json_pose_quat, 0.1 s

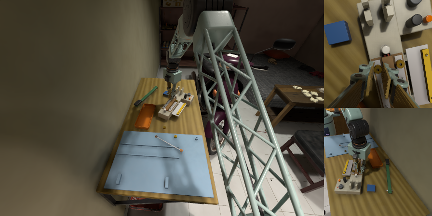R 938 216 94, 0 0 -100, -71 -70 0, 20. Camera 63 217 760, 73 6 -68, 9 -100 0
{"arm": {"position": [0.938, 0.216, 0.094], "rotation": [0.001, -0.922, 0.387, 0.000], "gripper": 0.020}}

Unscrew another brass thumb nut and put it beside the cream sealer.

{"arm": {"position": [0.936, 0.216, 0.094], "rotation": [0.001, -0.976, 0.217, 0.000], "gripper": 0.011}}
